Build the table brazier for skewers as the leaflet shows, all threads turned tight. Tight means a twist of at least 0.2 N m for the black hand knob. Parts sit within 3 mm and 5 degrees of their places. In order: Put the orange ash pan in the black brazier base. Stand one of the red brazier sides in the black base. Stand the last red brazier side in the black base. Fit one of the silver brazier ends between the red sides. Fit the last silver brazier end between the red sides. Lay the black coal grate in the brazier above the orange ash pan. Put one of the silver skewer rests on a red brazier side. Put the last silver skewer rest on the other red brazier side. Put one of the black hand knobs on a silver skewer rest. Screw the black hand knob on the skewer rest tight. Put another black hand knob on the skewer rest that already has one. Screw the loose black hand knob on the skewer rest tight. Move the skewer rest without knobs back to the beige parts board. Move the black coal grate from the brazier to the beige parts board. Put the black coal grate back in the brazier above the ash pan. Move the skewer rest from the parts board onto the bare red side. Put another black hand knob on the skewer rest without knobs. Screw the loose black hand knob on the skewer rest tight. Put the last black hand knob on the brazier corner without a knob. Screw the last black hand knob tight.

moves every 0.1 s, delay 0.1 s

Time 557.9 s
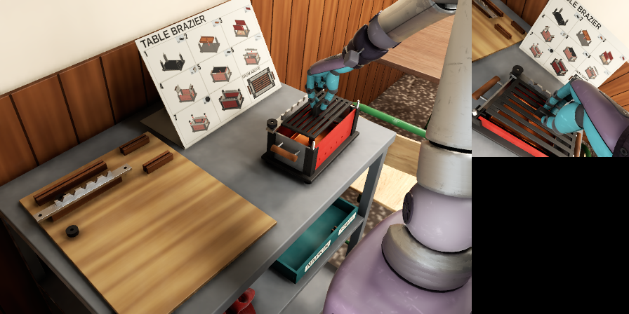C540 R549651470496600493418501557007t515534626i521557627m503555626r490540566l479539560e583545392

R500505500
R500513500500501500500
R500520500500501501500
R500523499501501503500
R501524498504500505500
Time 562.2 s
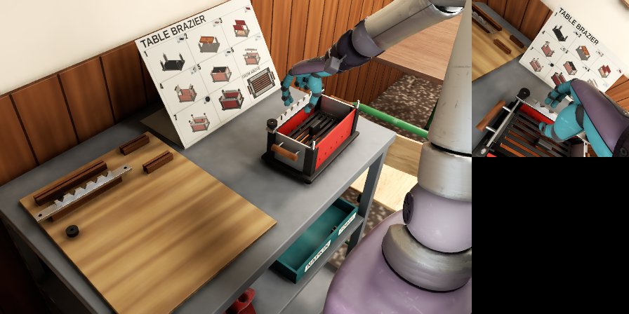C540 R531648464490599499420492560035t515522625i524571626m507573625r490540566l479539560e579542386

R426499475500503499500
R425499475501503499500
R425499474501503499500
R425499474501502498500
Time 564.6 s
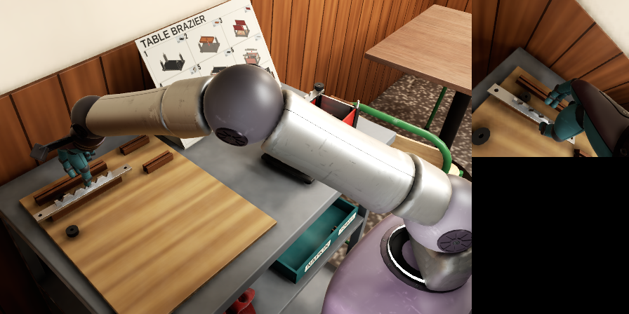C540 R413670423501600500428500570035t515522625i524571626m507572625r490540566l479539560e502581361

hold
hold
R502499500
R502500500
R503507501500501501500
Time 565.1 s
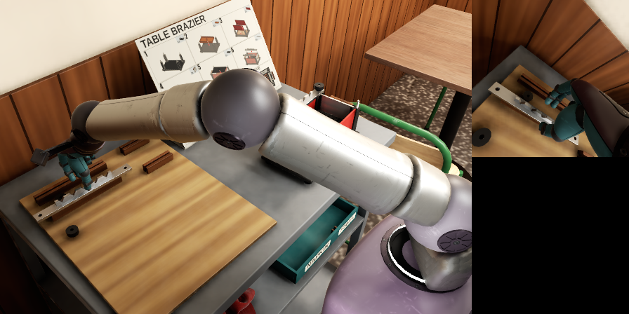C540 R413671423501600500428500570035t515522625i524571626m507572625r490540566l479539560e501581362

R504515501500502501500
R504521501
R503522501
R502516501
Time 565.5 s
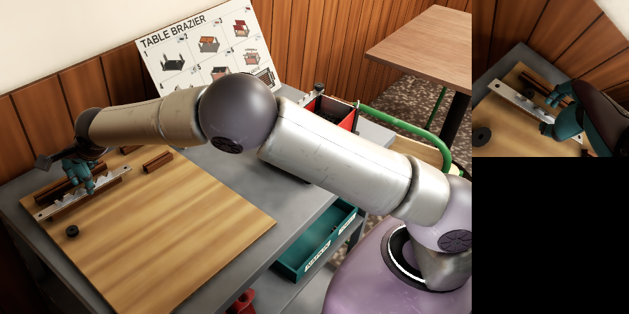C540 R413676424500600500430500571035t515522625i524571626m507572625r490540566l479539560e500583361

hold
hold
hold
hold
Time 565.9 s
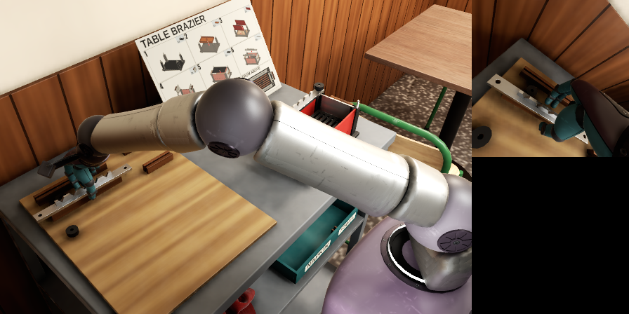C540 R413679424500600500430500571035t515522625i524571626m507572625r490540566l479539560e499585362

hold
hold
R502499500
hold
hold
R502498500
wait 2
Rt500506500i500494500m500495500
hold
Rt500506500i500493500m500495500
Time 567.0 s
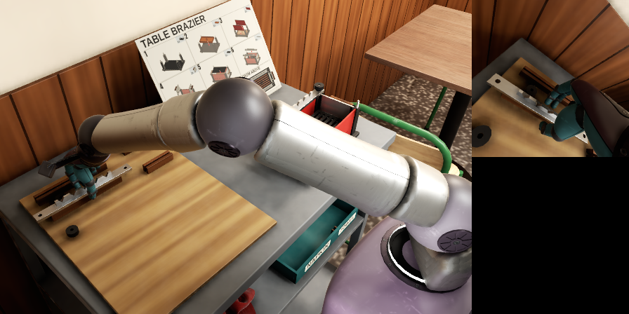C540 R414678424500600500430500571027t515526625i524567626m507569625r490540566l479539560e500584362

Rt500505500i500493500m500495500
Rt500505500i500493500m500495500
Rt500505499i500499499m500495500
Rt500500499m500495500
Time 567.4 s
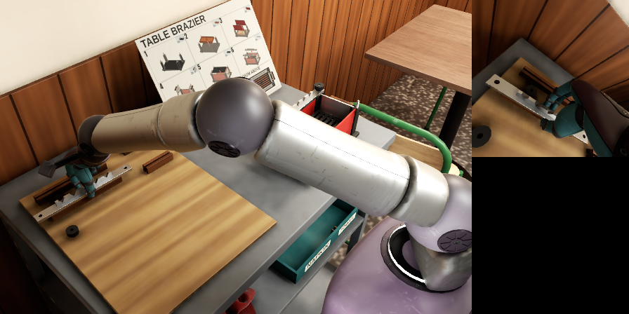C540 R414678424500600500430500571019t515529625i524563626m507564626r490540566l479539560e500584362

Rt500506498i499494498m500498499
Rt501512497i499490498m499496498r500501498l500500498
Rt502519495i499488498m499494497r500500497
Rt502521494i498489497m499493497l501500497
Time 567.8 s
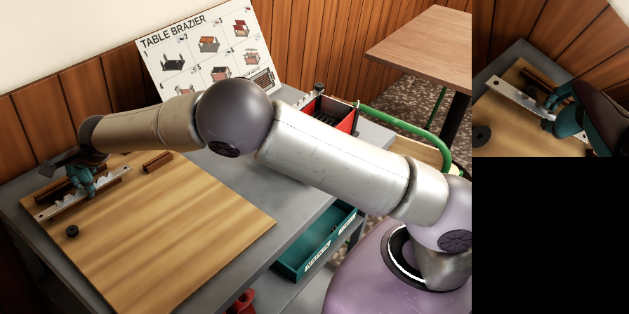C540 R414678424500600500430500571017t515530625i524562626m506563625r490540564l479539558e500584362

Rt502520494r500500497
Ri498489496m500492497r500500497l501501498
Rl500500498
Rt503519494r500500497l500500498
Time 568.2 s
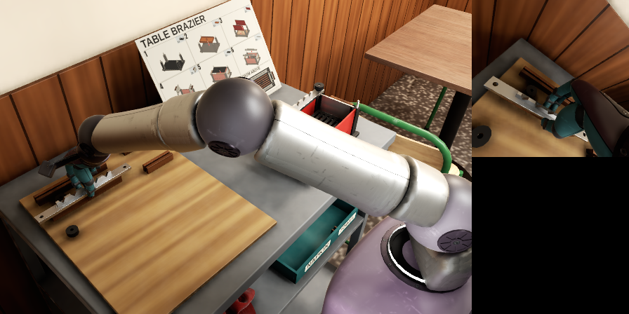C540 R414678424500600500430500571017t514530625i524561626m507563625r491540561l479540555e500584362

hold
Rr500500497l500501498
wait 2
Rr499501498l500501498
hold
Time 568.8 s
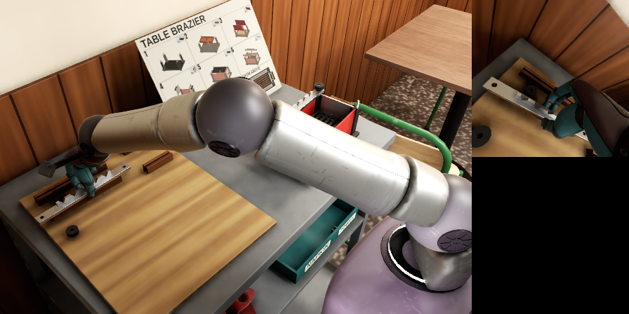C540 R414678424500600500430500571017t514530625i524561626m507563625r490541557l478541552e500584362

hold
R501488500r500502499
R502474500
R503453501
R507438502
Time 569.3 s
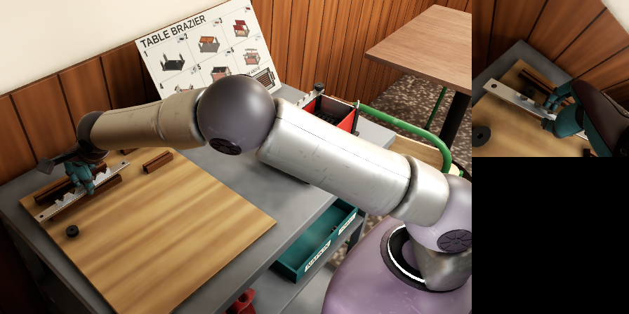C540 R414675424500600500430500571017t514530625i524561626m507563625r490542556l478541551e500583362

R518430504
R531432507
R548443511500499500500
R561458514
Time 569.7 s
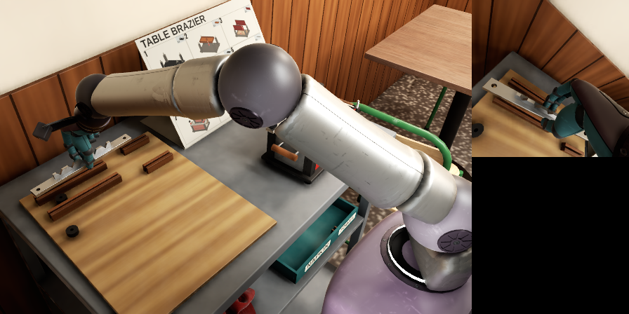C540 R421653426500600500430500571017t514530625i524561626m507563625r490542556l478541551e510568361

R571475516t504519494m499492496e545456503
R576487517500498500500e546461506
R578494517e547465510
R579497517500498500500
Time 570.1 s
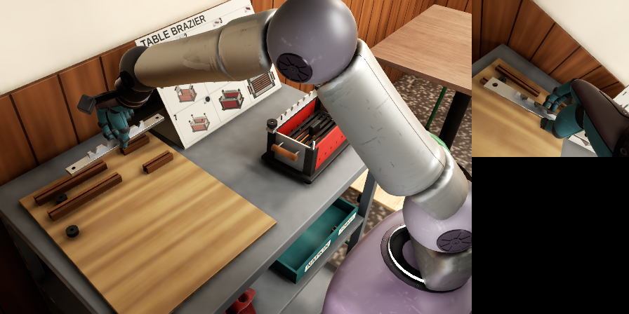C540 R439647431499600500429499570017t515530625i524561626m506562625r490542556l478541551e521558362

R579499517
R579499517500498500500
R579499517
R579499518500498499500
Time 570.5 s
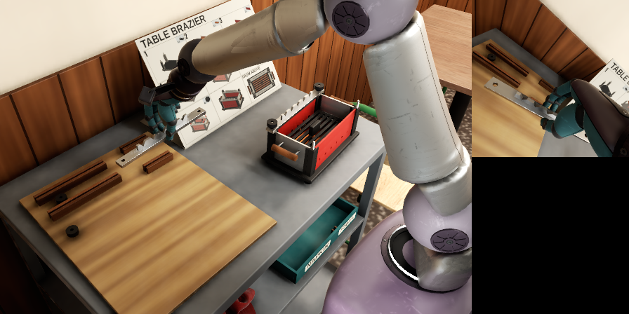C540 R466647437499600500427499569017t515530625i524561626m506562625r490542556l478541551e541546368

R579499518
R579499518500498499500
R579499518
R580499518500498500500
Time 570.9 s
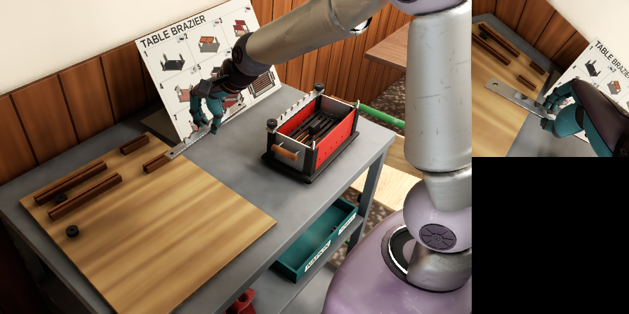C540 R487647443500600500426500568017t515530625i524561626m506562625r490542556l478541551e552542372

R580499518
R580499518500498500500
R579499518
R579499518500498500500
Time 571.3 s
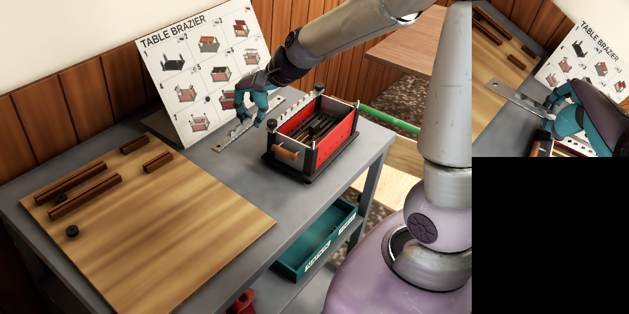C540 R510647449500600500425500566017t515530625i524561626m506562625r490542556l478541551e566540373

R579499517500498500500
R579499518
R579499517500498500500
R577500517
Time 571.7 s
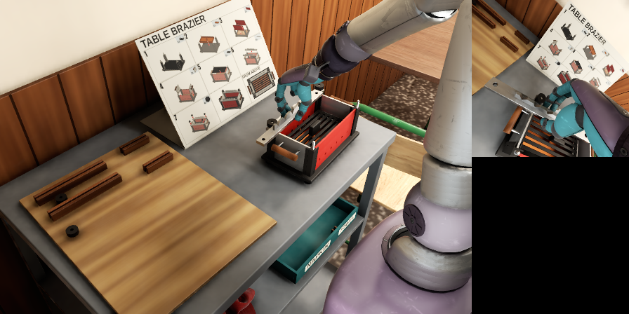C540 R537647455499600500424500565017t515530625i524561626m506562625r490542556l478541551e573539374

R569500515
R558500513500499500500
R545501510
R533503507
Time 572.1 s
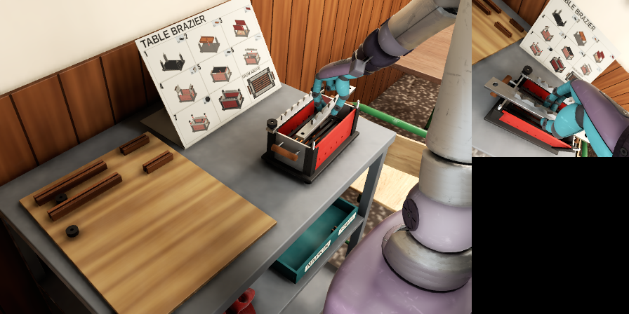C540 R554647460499600500423500564017t515530625i524561626m506562625r490542556l478541551e575540376

R521508504
R511513502
R505512500
hold
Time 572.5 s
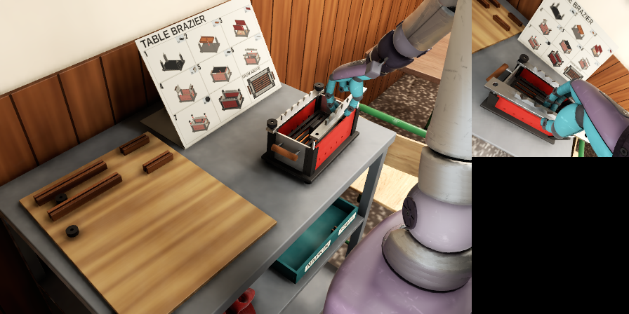C540 R561650461499600500423500564017t515530625i524561626m506562625r490542556l478541551e577541381

hold
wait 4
R500500499
R499500499
hold
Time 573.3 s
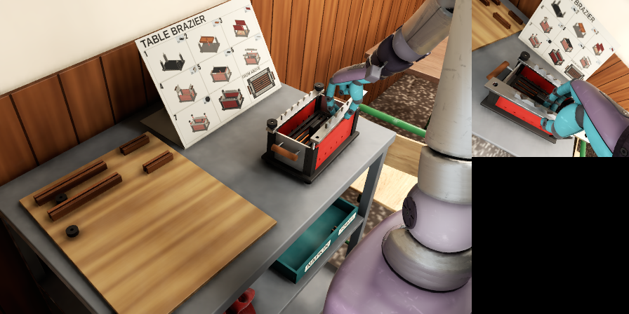C540 R561651461500600500423500564017t515530625i524561626m506562625r490542556l478541551e577541382

hold
hold
R499502501498500501500
R499505503496501503500t502520494m500494498e496503512
R499505503
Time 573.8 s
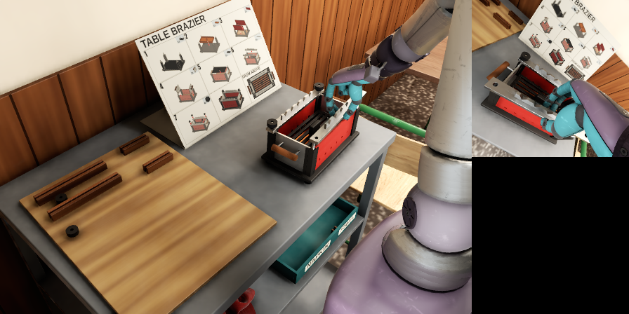C540 R561652462499600498423500564017t515530625i524561626m506562625r490542556l478541551e577541383

R499505502497501502500
R499503500
R501503500
R501505499
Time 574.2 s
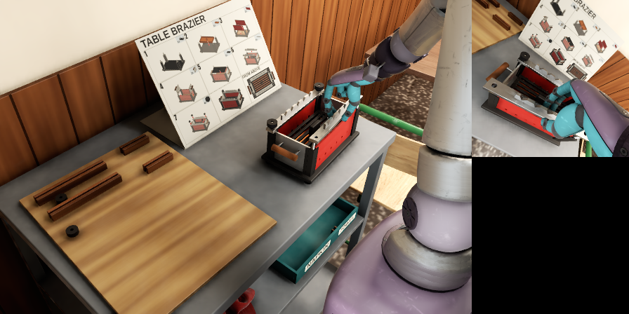C540 R560654462497600496424501565017t514530625i524561626m507563625r490542556l478541551e576542386

R501506500
R500505499
hold
hold
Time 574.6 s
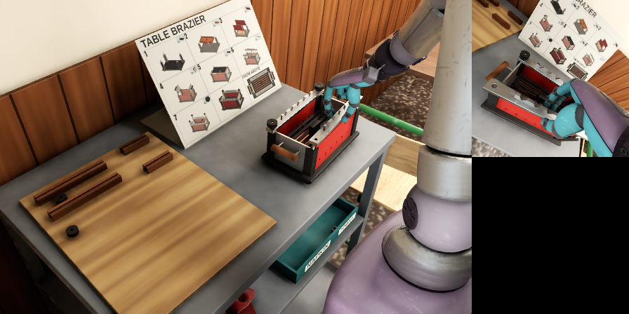C540 R560655462497600496424500565017t514530625i524561626m507563625r490542556l478541551e576542387

hold
R501499499
R501497499499501500500
R501498499
R501501499m499492497
R501504499
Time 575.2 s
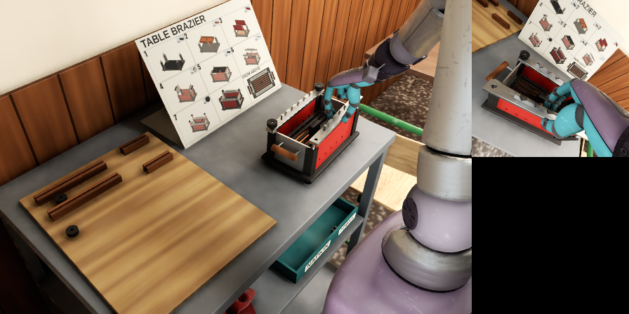C540 R560654462497600495424501565017t514530625i524561626m507563625r490542556l478541551e576542386

R501506499
hold
hold
hold
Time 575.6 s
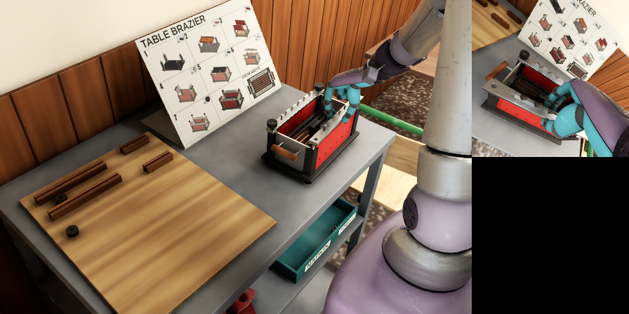C540 R560655462497600495424501565017t514530625i524561626m506563625r490542556l478541551e576542387

hold
R501502499
R501499499
R501496499
R501494499t504520494
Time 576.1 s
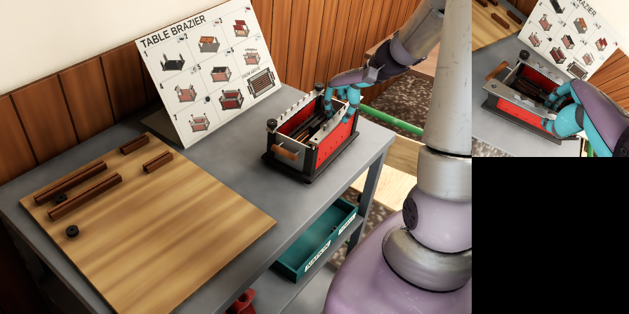C540 R560655462497600495424501565017t514530625i524561626m506563625r490542556l478541551e576542386

R501494499
hold
R500497499
hold
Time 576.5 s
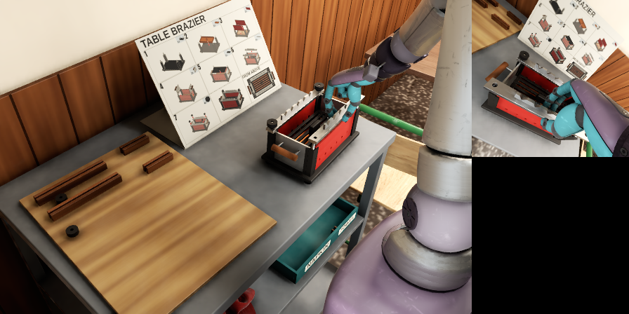C540 R561654462497600495424501565017t515530625i524561626m506563625r490542556l478541551e576542386

hold
R500498499501500501500
R501498499502501502500
R501500499
R501503499
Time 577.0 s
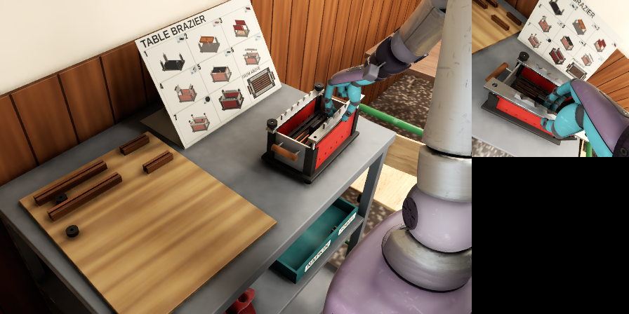C540 R560653462496600496425500566017t515530625i524561626m506563625r490542556l478541551e576542385

R500506499
R500507499
hold
hold
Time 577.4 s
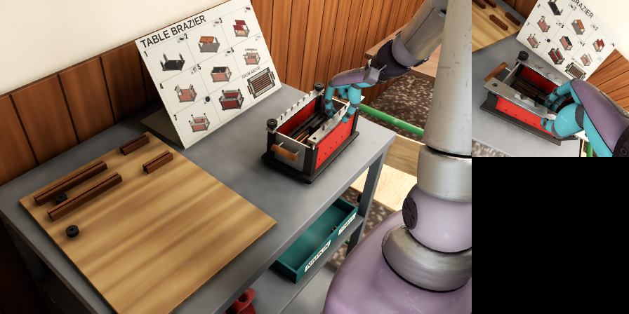C540 R561655462495600497425499566017t515530625i524561626m506563625r490542556l478541551e576542386

hold
hold
R500506499
R501512499
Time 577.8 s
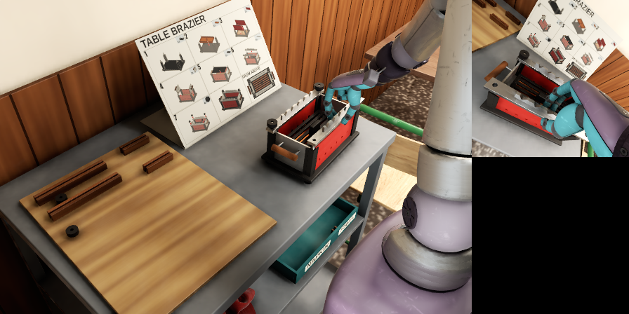C540 R561656462495600497425499566017t515530625i524561626m506563625r490542556l478541551e576543387

R501515499
R501513499
R501508499
hold
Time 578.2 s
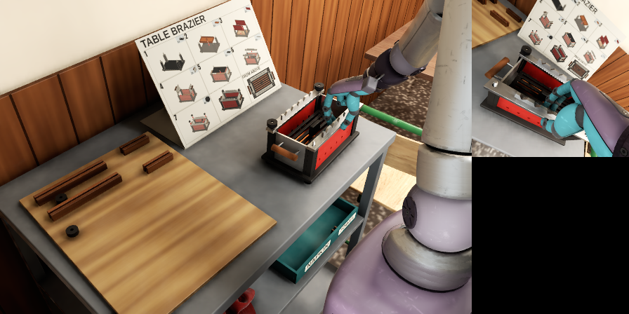C540 R561660462495600496425499566017t515530625i524561626m506563625r490542556l478541551e577544390

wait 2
R500501499t502515496i498491498m500494498
Rt501505499i499497499m500498499
Rt500499500i500501500m500501500
Rt500497500i500503500m500503500
Rt500495500i500505500m500505500
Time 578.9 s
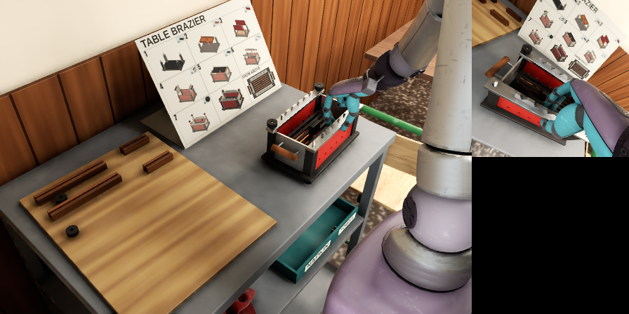C540 R561660462495600497425499566021t515528625i524563626m507564625r490542556l478541551e577544390

Rt500491499i500511499m500510500r500500503l500500503
Rt500494499i500508499m500507500r500499504l500499503
Rm500504500r500498507l501498506
Rr500499504
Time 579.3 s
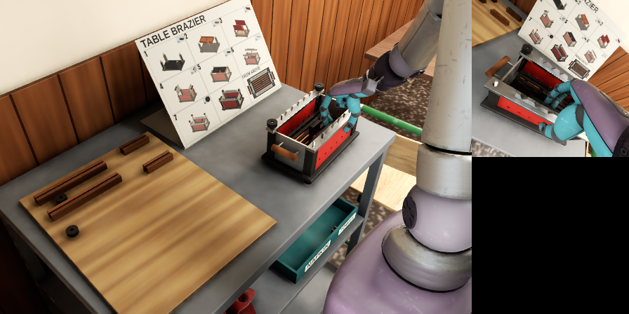C540 R561661462495600497425499566036t515521624i524572625m507572625r490541560l478540555e577544390

Rt500501500r500500504l500500503
Ri500499500r500500502l500500502
R501499500r500500502l500500502
R501497500r500500502
R501491500r500500502
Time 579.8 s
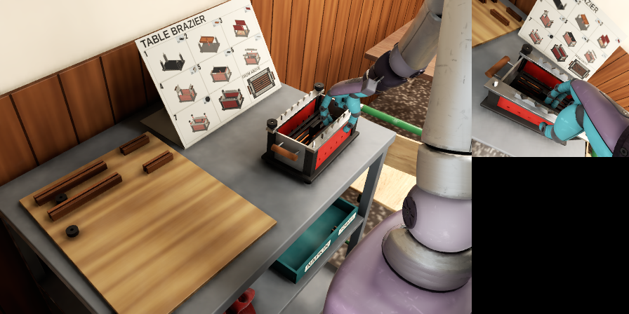C540 R561660462495600497425499566035t515522624i524572625m507572625r490541564l479539559e577544390

R500483499r500499501
R500474499500500499500
R500468499
R500469499
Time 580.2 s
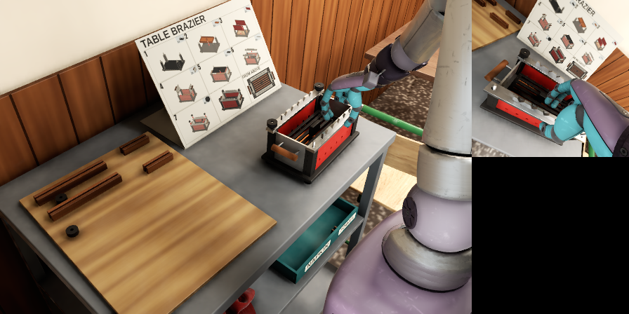C540 R561654462496600497425499566035t515522624i524572625m507572625r490540566l479539559e576542386

R500474499
R501483499
hold
hold
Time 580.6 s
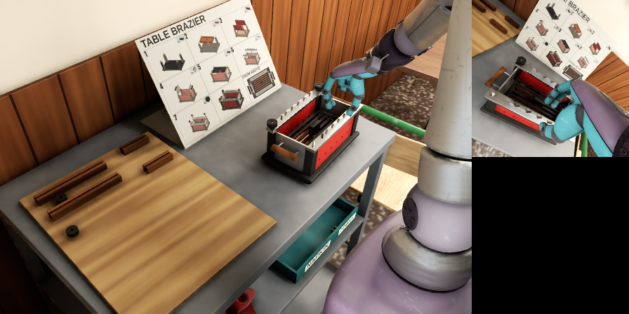C540 R561648462496600497425499566035t515522624i524572625m507572625r490540566l479539559e576541381

R500498499
hold
hold
B500501500
B500509500
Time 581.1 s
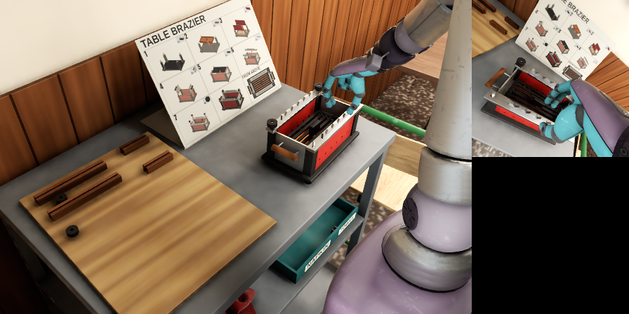C540 R561647462496600496425499566035t515522624i524572625m507572625r490540566l479539559e576541381

B501524501
B502540502
B503551502
B503555502
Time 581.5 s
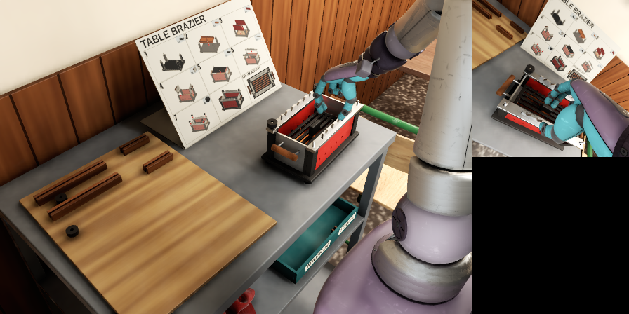C540 R552647454496600496425499566035t515522624i524572625m507572625r490540566l479539559e569541375

B503552502
B502542502
B501526501
B500510500
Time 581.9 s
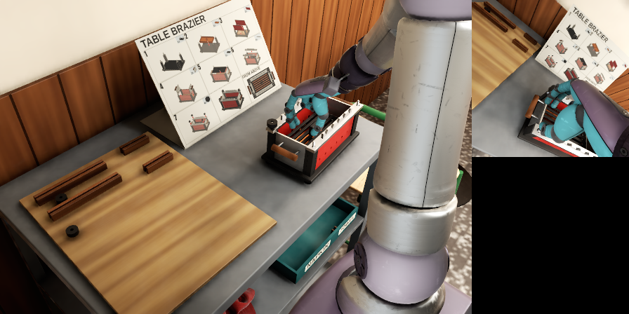C540 R535647439496600497424499565035t515522624i524572625m507572625r490540566l479539559e552541359

hold
hold
hold
hold
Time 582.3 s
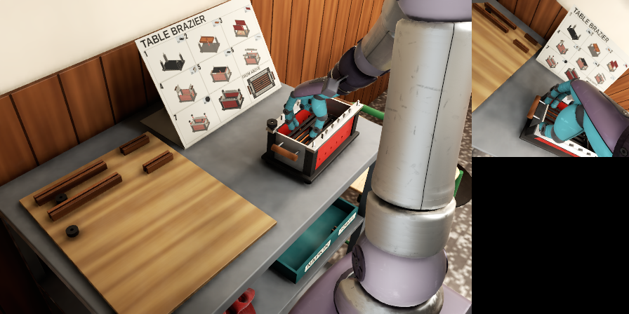C540 R536647440496600496424499566035t515522624i524572625m507572625r490540566l479539559e552541359

hold
hold
hold
R489500498500497500500
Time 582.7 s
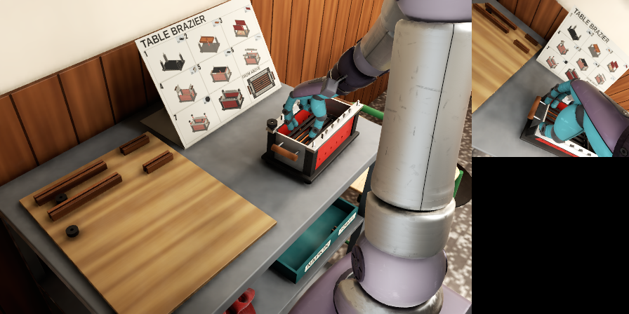C540 R536647440496600496424499565035t515522624i524572625m507572625r490540566l479539559e552541359

R476500496500493500500
R458500494500488500500
R444500493501485500500
R433500491501482500500
